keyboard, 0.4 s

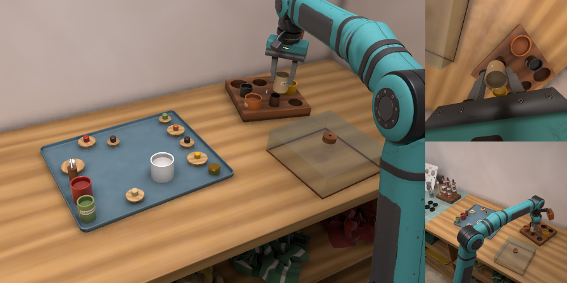R 231 622 1179, -1 100 0, -95 -1 31, 42. Base. Camera 748, 3 59 81, 100 -4 0

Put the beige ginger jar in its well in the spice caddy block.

> d36 f7 w15 x10
